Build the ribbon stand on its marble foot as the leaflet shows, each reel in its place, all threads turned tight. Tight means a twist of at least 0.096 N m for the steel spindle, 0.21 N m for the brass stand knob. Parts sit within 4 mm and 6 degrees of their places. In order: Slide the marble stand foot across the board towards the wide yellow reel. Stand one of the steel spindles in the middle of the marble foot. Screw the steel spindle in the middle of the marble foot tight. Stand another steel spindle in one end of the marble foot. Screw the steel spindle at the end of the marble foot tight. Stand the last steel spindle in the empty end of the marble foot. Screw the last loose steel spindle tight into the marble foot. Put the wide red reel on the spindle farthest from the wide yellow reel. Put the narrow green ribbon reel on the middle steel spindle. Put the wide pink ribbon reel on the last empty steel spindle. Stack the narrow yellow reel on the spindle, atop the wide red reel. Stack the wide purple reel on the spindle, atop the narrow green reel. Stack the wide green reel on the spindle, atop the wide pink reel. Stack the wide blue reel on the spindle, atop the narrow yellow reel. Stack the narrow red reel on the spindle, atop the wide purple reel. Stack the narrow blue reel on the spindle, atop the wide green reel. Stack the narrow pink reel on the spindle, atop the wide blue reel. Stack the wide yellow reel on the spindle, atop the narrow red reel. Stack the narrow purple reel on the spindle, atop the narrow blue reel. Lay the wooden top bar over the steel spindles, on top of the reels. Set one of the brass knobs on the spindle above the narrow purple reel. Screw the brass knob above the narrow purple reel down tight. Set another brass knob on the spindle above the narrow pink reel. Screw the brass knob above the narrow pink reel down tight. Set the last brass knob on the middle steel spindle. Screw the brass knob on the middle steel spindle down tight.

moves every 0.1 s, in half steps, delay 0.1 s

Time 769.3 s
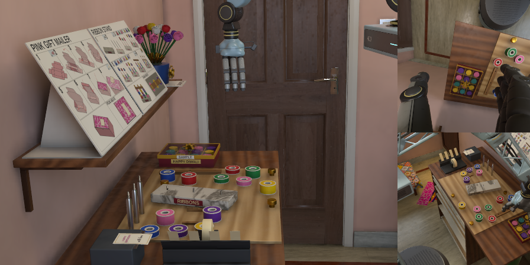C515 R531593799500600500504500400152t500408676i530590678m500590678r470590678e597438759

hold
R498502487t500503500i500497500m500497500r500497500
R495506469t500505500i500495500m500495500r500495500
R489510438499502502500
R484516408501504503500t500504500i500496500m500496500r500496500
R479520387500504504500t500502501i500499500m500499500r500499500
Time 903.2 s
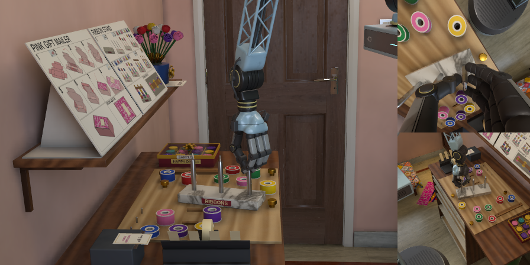C515 R534636662500600500561500421011t500484675i530511676m500518679r470511676e563460629

R502500501501586498500
R502500501500584500500
R503500499500584500500
R503500499500584500500
R503500499500584500500
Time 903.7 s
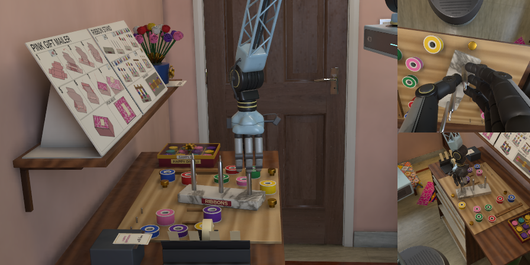C515 R534636662501600500487500401011t500484675i530511676m500518679r470511676e565463622

R503500499500582500500
R503500499500582500500
R501500498501582498500
R501500498501584498500
R501500498500584500500
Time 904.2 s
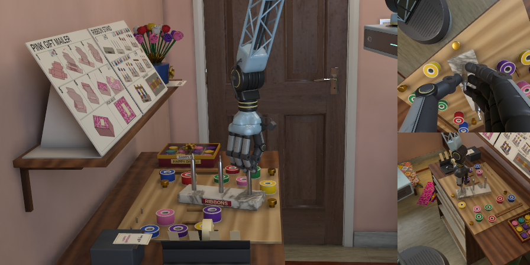C515 R534636662501600500422500437011t500484675i530511676m500518679r470511676e567465619

R501500498500584500500
R500500500500582500500
R500502500500582500500
R501502498500584500500
R500500500500584500500
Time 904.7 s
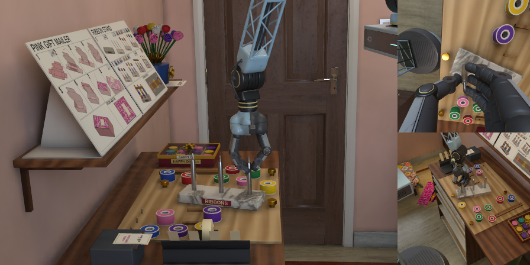C515 R534636662500600500400500509011t500484675i530511676m500518679r470511676e568466616

R498500499500584500500e511518472
R498502499500576500500
R498500499500564500500
R499500502500546500500m500490497
R499500502500522500500
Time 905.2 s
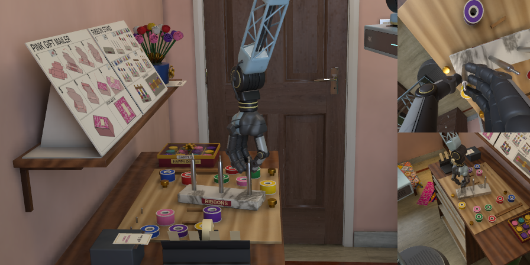C515 R534636662500600500431500572011t500484675i530511676m500518679r470511676e570468612

hold
Rt500508498
hold
hold
R500500500t500506498m500492498
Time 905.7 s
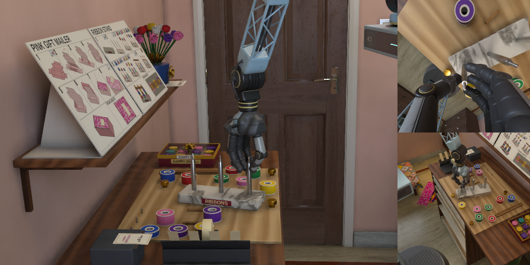C515 R534636662500600500438500578011t500484676i530511676m500518679r470511676e570468612

Rt500502499m500497499
R499500502500498500500t500499500m500500499
R499500502500494500500i500501500r500501500
R500500500500480500500t500499500i500502500m500501500r500502500
R500500500500464500500t500499499i500502500m500501500
R502500501500444500500t500497499i500504500m500503500r500504500
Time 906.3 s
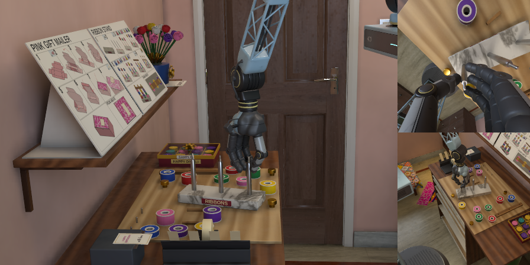C515 R534636662500600500433500574014t500482676i530512676m500519679r470511676e570468612

R502500501500428500500t500492500i500508501m500506500r500508501
R501500503500420500500i500509501m500505499r500510501
R499500502500418500500i500508501m500502499r500508501
R500500500500418500500r500505501e500500500
R500500500500418500500
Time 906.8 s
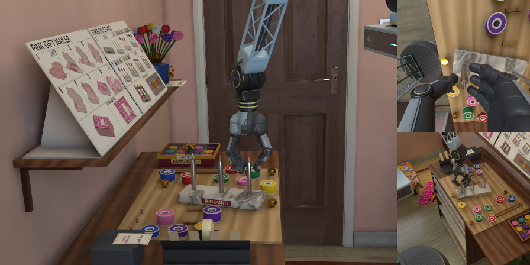C515 R534636662500600500402500519026t500475676i530521677m500524678r470521677e569467614

R502500501500418500500
R501500503500418500500
R501500503500418500500
R499500502500416500500e494490515
R499500502500416500500e483478541
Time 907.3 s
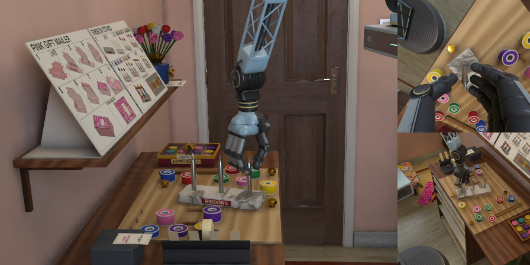C515 R534636662500600500416500446027t500474676i530523678m500524678r470523678e568467615

R499500502500416500500
R498500503500416500500e489486528
R500500500500416500500
R498500499500416500500
R499500502500414500500
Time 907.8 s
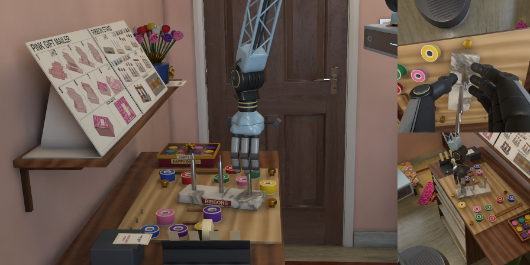C515 R534636662500600500478500403027t500474676i530524678m500524678r470523678e565463623

R499500502500414500500e493492521
R500500500500416500500
R498498499500416500500
R498498499500414500500e491486532
R500500500500412500500
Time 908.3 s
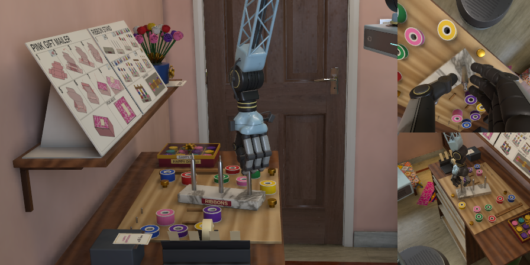C515 R534636662501600500553500415027t500474676i530524678m500524678r470523678e563460628

R500500500500410500500
R500500500500410500500
R499500497500408500500
R501500498500404500500
R500498500500404500500
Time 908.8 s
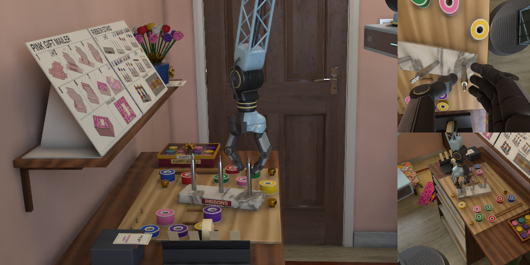C515 R534636662501600500598499482027t500474676i530524678m500524678r470523678e560457638

R500500500500414500500
R500500500498422499500
R500500500498416499500
R500498500500404500500
R501498498500394500500
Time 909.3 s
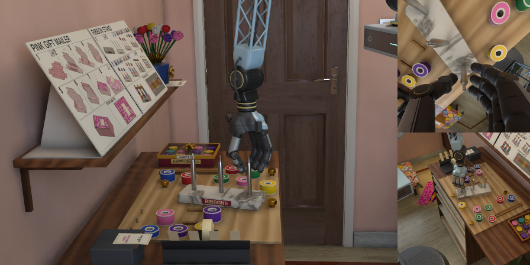C515 R534636662501600500580499560027t500474676i530524678m500524678r470523678e557455649

R503500499500392500500
R503500499498392499500
R502500501498390499500
R502500501500402500500
R501500498500426500500
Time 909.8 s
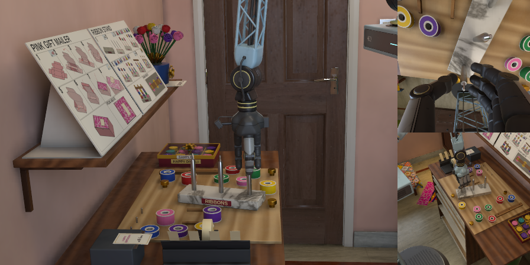C515 R534636662501600500493500600027t500474676i530524678m500524678r470523678e556453658

R500500500500454500500
R499500502498480499500e500500504
hold
hold
hold
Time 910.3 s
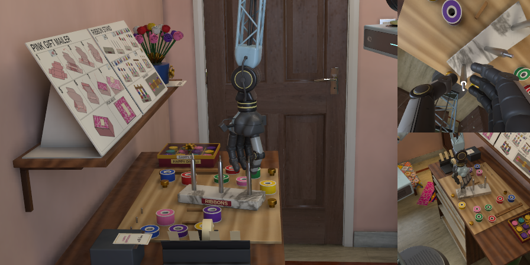C515 R534636662501600500456500590027t500474676i530524678m500524678r470523678e555453660

Rt500503500i500498500m500497500r500498500
Rt500507500i500494500m500494500r500494500
Rt500510500i500491500m500491500r500491500
Rt500505500i500496500m500496500r500496500
Rt500505500i500496500m500495500r500496500
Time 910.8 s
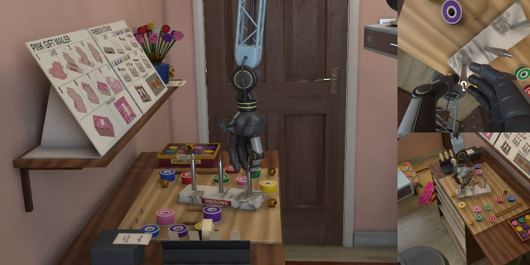C515 R534636662501600500456500590016t500479676i530519678m500519678r470518678e555453660

Rt500503499i500499500m500498500r500499500
Rt500511496i500496499m500494498r500496499
Rt500517492i500493497m500491496r500493497
R500500500500512500500t500515493i500494497r500494497
R499500502500532500500t500514495i500496499m500490497r500496499e502500485
R499498502502560501500t500512495
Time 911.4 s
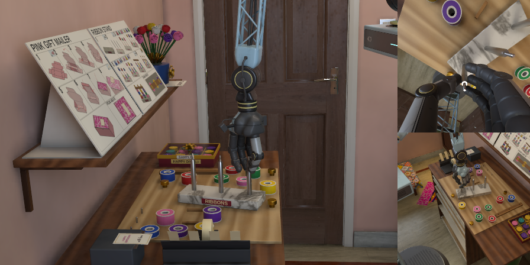C515 R534636661501600500459500591011t500484675i530510675m500518678r470510675e555453659

R499498502502588501500t500511496
R499500502500604500500t500510496
R498500503500608500500r500501500
R500500504500608500500t500508497i500501501m500491498r500501501
R499500502502608501500t500508497i500502501m500491497r500502501
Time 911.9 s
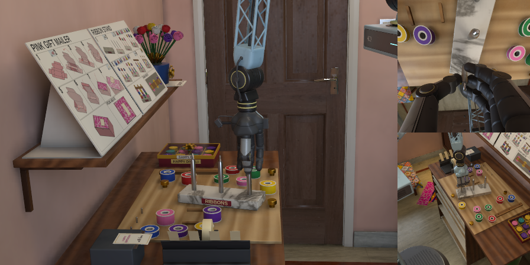C515 R534636661501600500535500594011t500484675i530509676m500518678r470509676e557454651

R501500503500606500500
R501500503500602500500t500507498m500493498
R501500503500598500500t500506498i500502501r500501501
R501500503502594501500
R501500503502590501500t500505498r500501500
